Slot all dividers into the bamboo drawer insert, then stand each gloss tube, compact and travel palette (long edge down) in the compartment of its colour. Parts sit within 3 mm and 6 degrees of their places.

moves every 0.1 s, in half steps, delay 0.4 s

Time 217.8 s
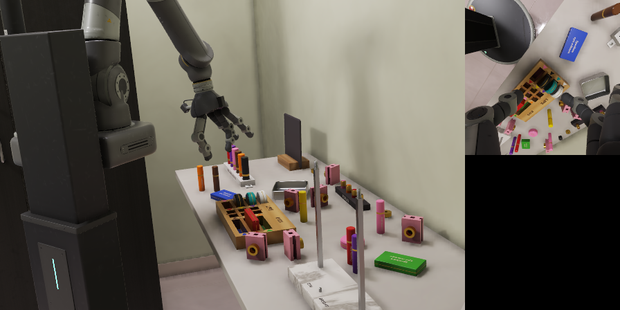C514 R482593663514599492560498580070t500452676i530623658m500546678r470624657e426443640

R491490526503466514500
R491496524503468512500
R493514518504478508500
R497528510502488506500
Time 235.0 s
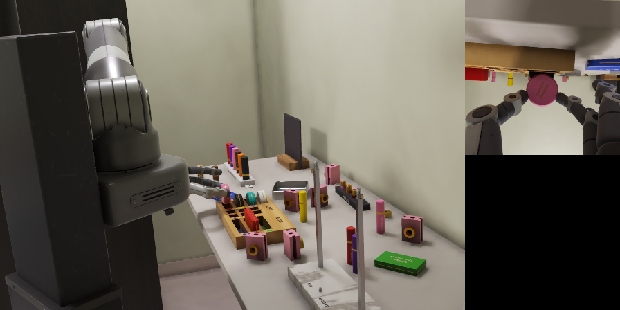C514 R482622653593531521477501597049t500462675i530598675m500534678r470595676e422507607

R500520500
R498526500
R500530500
R500526500
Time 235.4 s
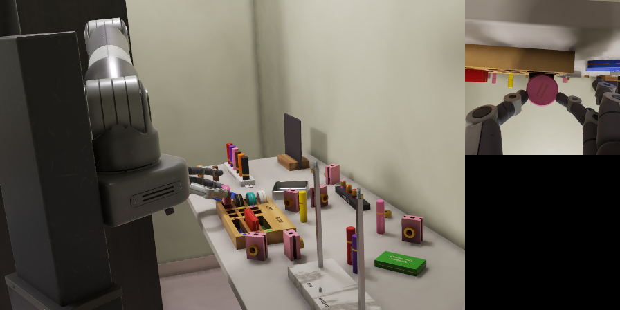C514 R483623653592533520478501598049t500462675i530598675m500534678r470595676e423507607

R500520498
hold
R500502500
hold
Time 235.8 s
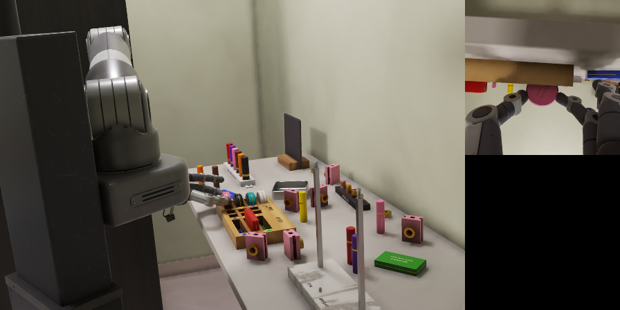C514 R483630653592533520479501598049t500462675i530598675m500534678r470595676e423512608

hold
Rt500509499i500499500m500486497
Rt500503499m500495499
Rt500499500i500501500m500501500
Rt500498500i500501500m500502500
Rt500497500m500503500
Rt500496500m500504500
Rt500493500i500512492m500507500r500514493
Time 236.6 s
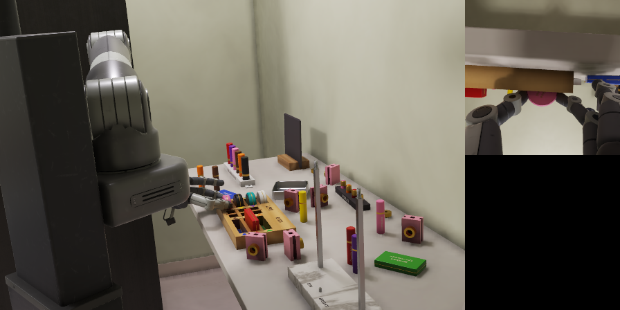C514 R482631653592533520479501598050t500461676i530597675m500535678r470595676e423514609

Rt500496500i500519488r500520489
Ri500520487r500520488
Ri500515489r500516489
Ri500509493r500511491
Rr500508493
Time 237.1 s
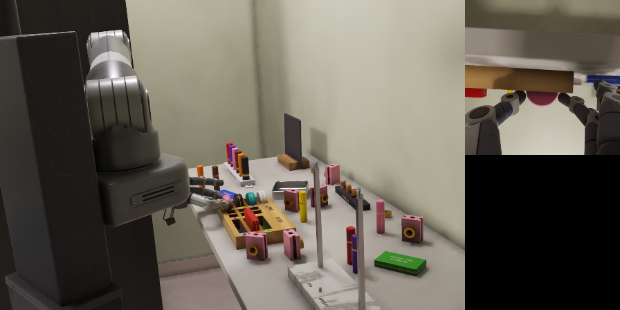C514 R482631653592533520479501598059t500457676i530600674m500539678r470597675e423514609

Ri500505496
Rr500505496
Rr500505496
R500496500
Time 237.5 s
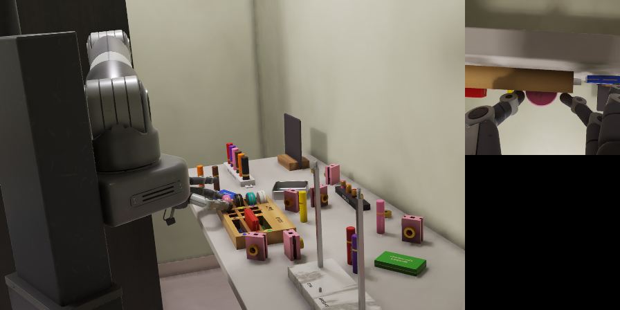C514 R482631653592533520479501598065t500455676i530620661m500543678r470621660e423514609

R500478500i500502498r500503497
R502458498t500504500i500502498m500496500
R512438495498500508500t500512500m500488500
R527432492495502516500
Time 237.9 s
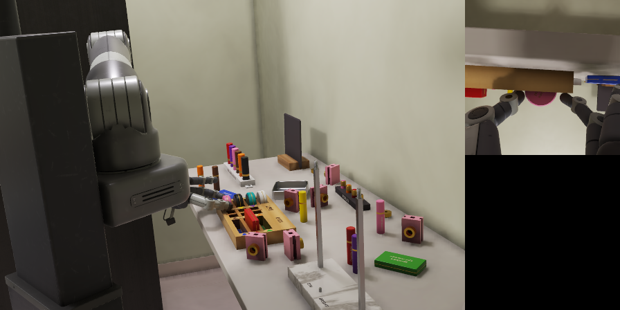C514 R482631653592533520479501598065t500455676i530623658m500543678r470621660e423514609

R545450485495502526500t500512500m500488500e578406472
R557476479494504532500t500502500i500502498m500497500e598418470
R563486480494504536500t500506499i500499500m500491498r500496504
R563488480494504538500t500501500i500502498m500499500r500501500
